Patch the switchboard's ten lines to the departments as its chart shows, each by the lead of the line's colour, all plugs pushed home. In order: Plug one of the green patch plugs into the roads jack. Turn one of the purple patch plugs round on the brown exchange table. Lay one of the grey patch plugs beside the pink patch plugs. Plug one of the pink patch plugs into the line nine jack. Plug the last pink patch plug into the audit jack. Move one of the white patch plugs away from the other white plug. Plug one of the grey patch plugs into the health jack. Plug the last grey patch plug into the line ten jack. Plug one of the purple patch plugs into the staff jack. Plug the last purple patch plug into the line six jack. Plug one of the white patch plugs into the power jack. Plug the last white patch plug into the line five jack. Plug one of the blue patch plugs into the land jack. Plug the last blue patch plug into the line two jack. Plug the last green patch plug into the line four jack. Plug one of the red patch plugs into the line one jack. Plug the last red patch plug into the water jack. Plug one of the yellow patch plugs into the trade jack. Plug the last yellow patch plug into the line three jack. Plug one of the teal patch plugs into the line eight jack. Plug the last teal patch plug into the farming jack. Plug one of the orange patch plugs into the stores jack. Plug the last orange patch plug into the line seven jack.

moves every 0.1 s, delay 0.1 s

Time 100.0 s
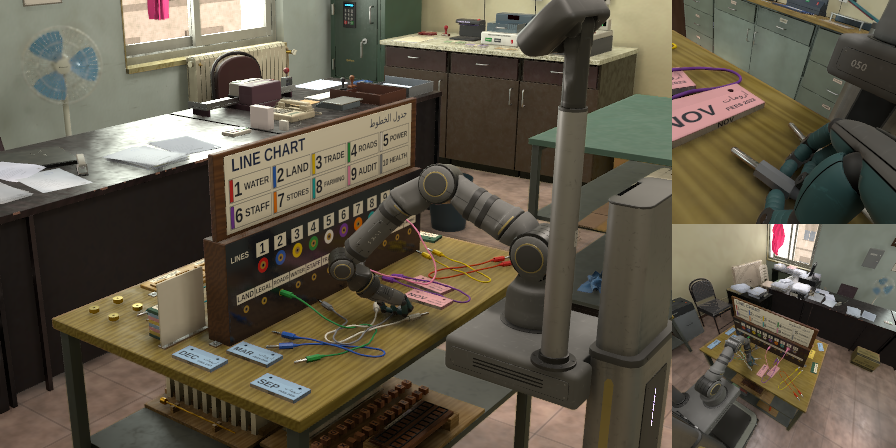C519 R534737768519587546593500463006t514525591i515550592m505536562e555645741

Rt502515492i503485490m500500498
Rt504524484i506478482m500500497
R501497501t504526482i506478481
R501493501500499499500t504526482i505476481m500500497
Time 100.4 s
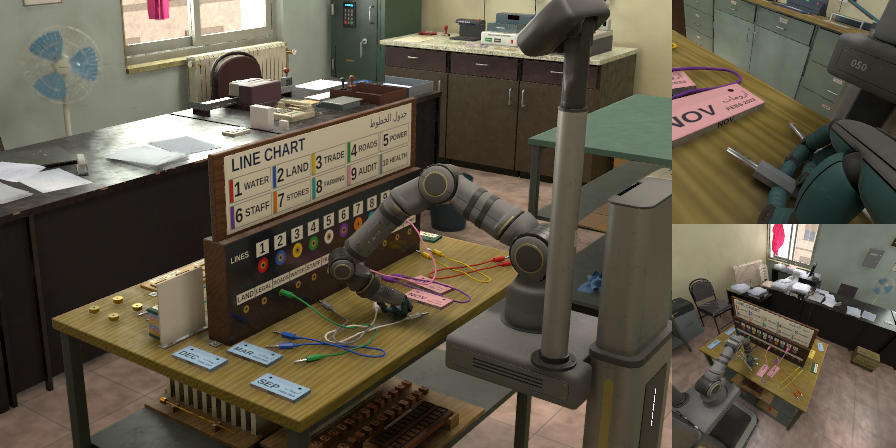C519 R534737768519587546593500463002t515528589i515548591m506537559e555645741

R502485501500498499500m500500497
R503477501501496499500t504525483
R504466501501495500500i506476480m500500497
R504457501501494500500
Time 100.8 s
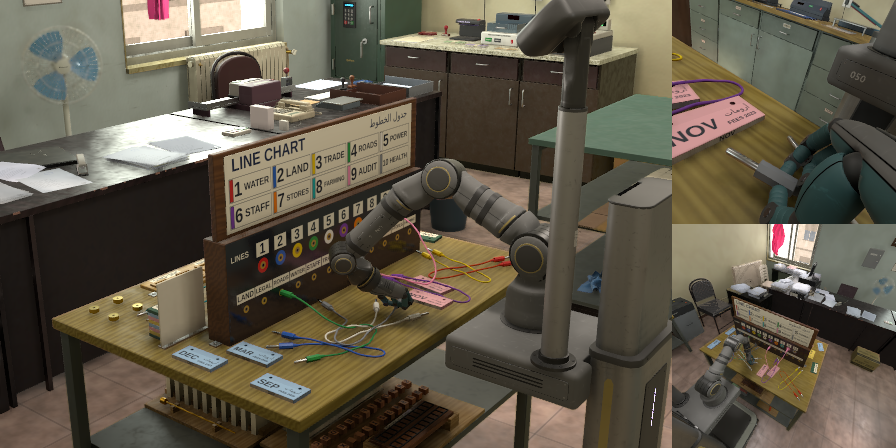C519 R534730769517586548594500466001t514529589i515549591m506537556e558640739

R505450501502493500500
R506446501503491499500i506475479m500500498
R507443500504489499500
R509439500505487499500
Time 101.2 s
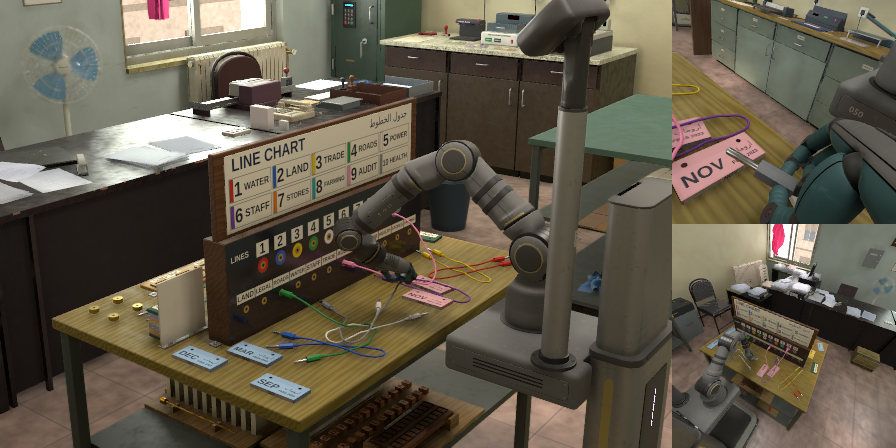C519 R536711769512585552597500477001t514529589i515549591m506537554e566627734

R510443499505487500500
R509452499505488500500m500501499
R507461499505489500500
R506466499505490500500
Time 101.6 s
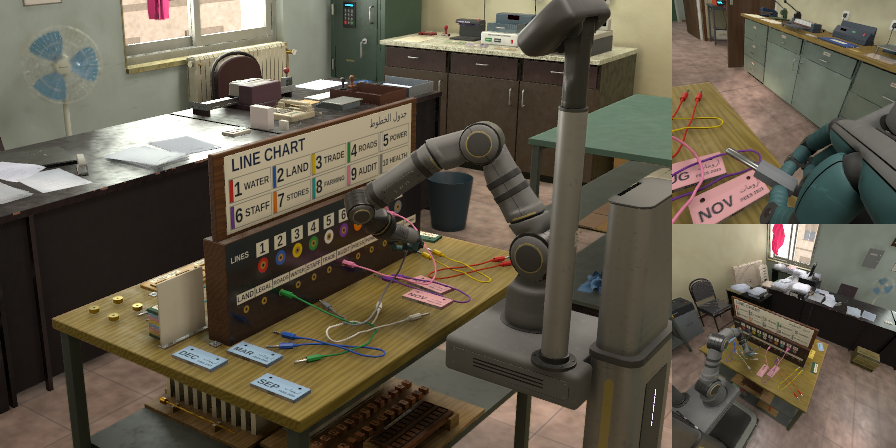C519 R539693769503581558600502492002t514529589i515549591m506537553e577617726

R507466499504491500500
R507466499504491500500
R507466499504491500500
R506466499504490500500
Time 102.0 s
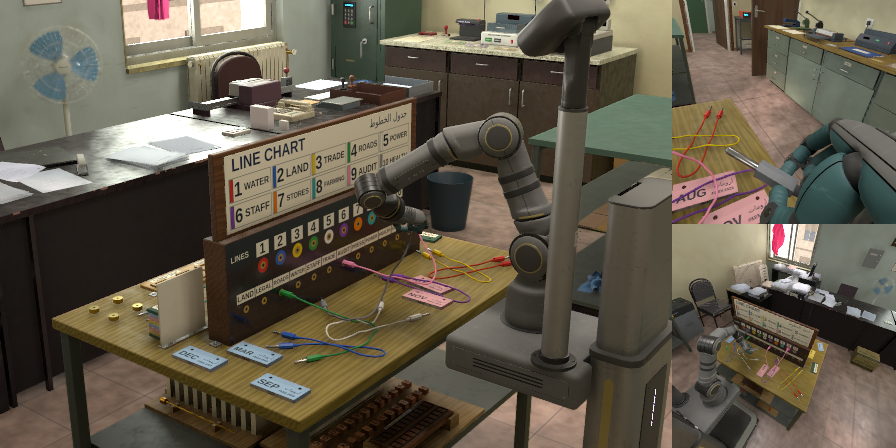C519 R541680768496578563600502504002t514529589i515549591m506538553e585612719

R507466499504491500500
R507466500505491500500
R507466500505491500500
R506466500505490500500
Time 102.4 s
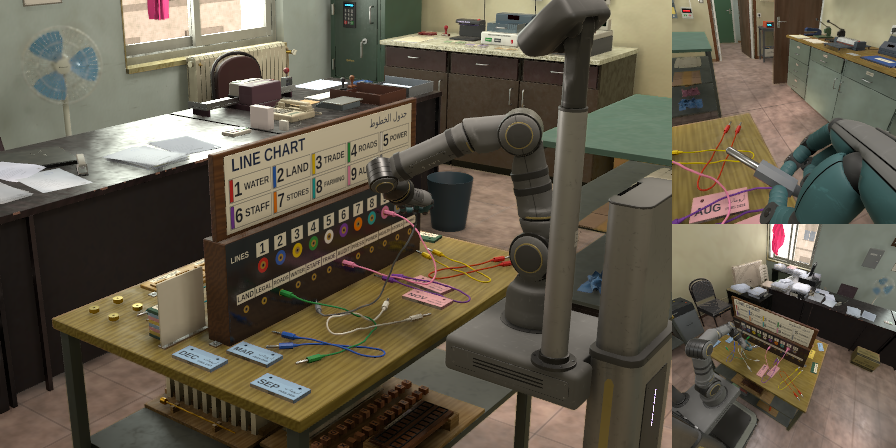C519 R543668768488574566599502516002t514529589i515549591m506538553e594609712

R507460501505489500500
R509451504506486501500
R511442508507485501500
R511438513508485502500
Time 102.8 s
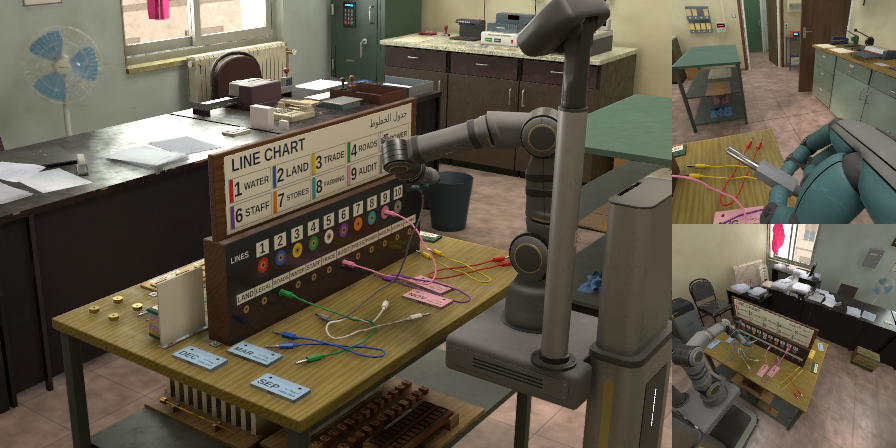C519 R546651769476569568595501532002t514529589i515549591m506538553e606608703

R509439519507486502500
R508441524507486503500
R508442527507487504500
R508442528507487504500
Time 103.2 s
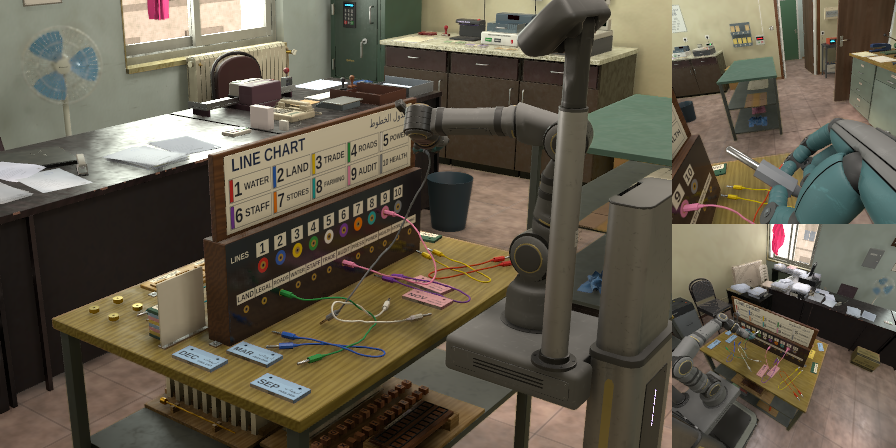C519 R548630776462562568588501548002t514529589i515549591m506538553e614609698

R507443529507488504500
R507444529507488504500
R506448527506489504500
R506455523506490503500
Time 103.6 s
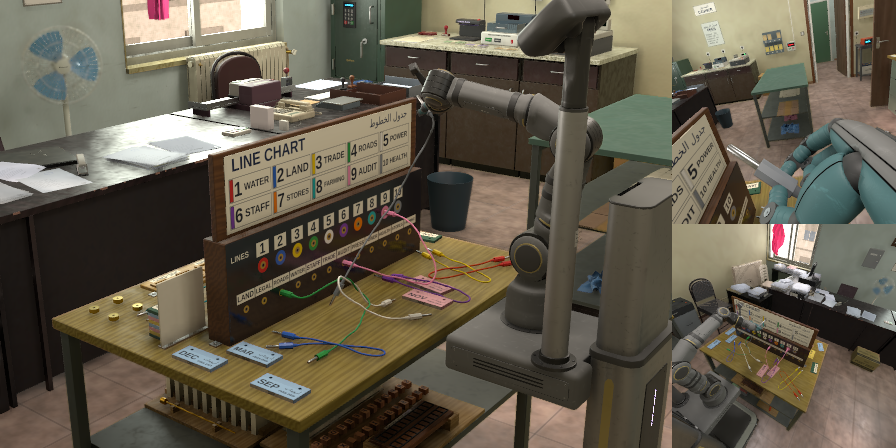C519 R550609786449555566580501561002t514529589i515549591m506538553e617610698

R505465518505492502500
R503475513504494502500
R502485508
hold
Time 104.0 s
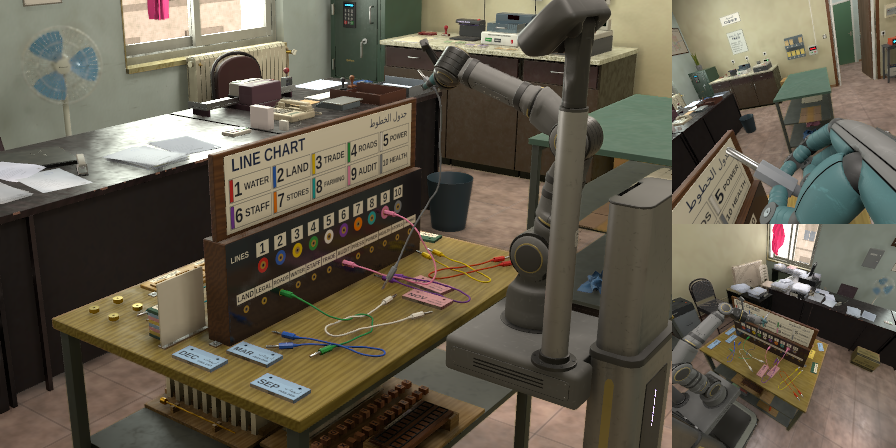C519 R551599791442550564574500567002t514529589i515549591m506538553e617609699

R500498502
hold
R499500501
hold
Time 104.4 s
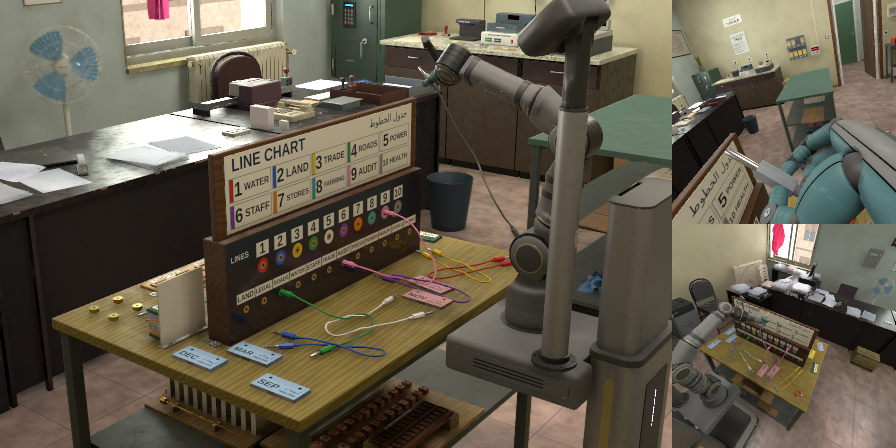C519 R552598791442550564574500567002t514529589i515549591m506538553e617609699

hold
hold
R499501502500499500500
R498501502
